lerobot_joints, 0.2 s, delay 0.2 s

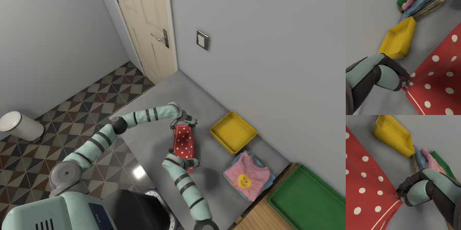R joints 83 19 -83 86 82 -116 155, 514 11 56, 0 0 -100, 87 -50 0, 0, tips 11 37 102, 19 43 104, 4 46 104. L joints 65 41 -51 59 95 -60 -4, 659 191 57, 0 0 -100, -75 66 0, 0, tips 11 -38 102, 17 -46 105, 3 -45 104. Torso joints 243. Base. Camera 394 -127 983, 22 43 -88, 78 -61 -11
{"right_j1.pos": 83.4, "right_j2.pos": 19.2, "right_j3.pos": -83.2, "right_j4.pos": 85.7, "right_j5.pos": 82.5, "right_j6.pos": -116.0, "right_j7.pos": 155.2, "right_grip.pos": 0, "right_thumb_x.pos": 11.3, "right_thumb_y.pos": 36.8, "right_thumb_z.pos": 102.2, "right_index_x.pos": 18.7, "right_index_y.pos": 43.3, "right_index_z.pos": 104.2, "right_middle_x.pos": 3.9, "right_middle_y.pos": 45.6, "right_middle_z.pos": 104.2, "left_j1.pos": 65.1, "left_j2.pos": 40.8, "left_j3.pos": -50.5, "left_j4.pos": 58.8, "left_j5.pos": 95.4, "left_j6.pos": -59.7, "left_j7.pos": -3.7, "left_grip.pos": 0, "left_thumb_x.pos": 11.2, "left_thumb_y.pos": -37.9, "left_thumb_z.pos": 102.0, "left_index_x.pos": 16.6, "left_index_y.pos": -46.2, "left_index_z.pos": 104.9, "left_middle_x.pos": 2.7, "left_middle_y.pos": -45.4, "left_middle_z.pos": 103.7, "t1.pos": 242.5, "forward.pos": 0.0, "left.pos": 0.0, "turn_left.pos": 0.0}

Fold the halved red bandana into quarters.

{"right_j1.pos": 81.4, "right_j2.pos": 18.0, "right_j3.pos": -84.1, "right_j4.pos": 81.1, "right_j5.pos": 79.7, "right_j6.pos": -113.9, "right_j7.pos": 155.1, "right_grip.pos": 0, "right_thumb_x.pos": 15.5, "right_thumb_y.pos": 57.8, "right_thumb_z.pos": 91.1, "right_index_x.pos": 16.5, "right_index_y.pos": 29.0, "right_index_z.pos": 96.9, "right_middle_x.pos": 3.9, "right_middle_y.pos": 39.3, "right_middle_z.pos": 100.9, "left_j1.pos": 65.5, "left_j2.pos": 35.8, "left_j3.pos": -50.0, "left_j4.pos": 50.8, "left_j5.pos": 95.0, "left_j6.pos": -57.0, "left_j7.pos": -9.3, "left_grip.pos": 0, "left_thumb_x.pos": 15.4, "left_thumb_y.pos": -57.0, "left_thumb_z.pos": 91.5, "left_index_x.pos": 16.9, "left_index_y.pos": -29.2, "left_index_z.pos": 96.5, "left_middle_x.pos": 3.7, "left_middle_y.pos": -38.7, "left_middle_z.pos": 100.6, "t1.pos": 242.5, "forward.pos": 0.0, "left.pos": 0.0, "turn_left.pos": 0.0}
